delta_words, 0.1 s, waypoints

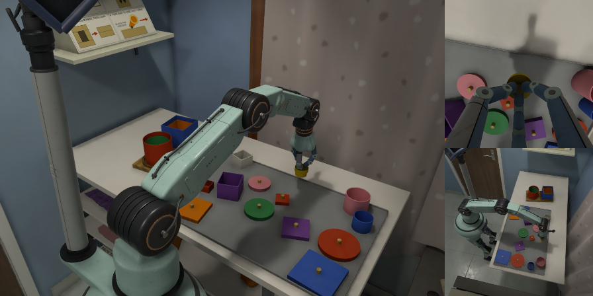R 289 737 1127, 7 99 13, 54 7 -84, 8, tips 0 -11 146, 11 7 146, -10 6 145. Base. Camera 862, -1 51 86, 100 2 0

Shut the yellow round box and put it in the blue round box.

R left 1 tipaway 0 close 8t500511494i483492490m514494492 B500486500
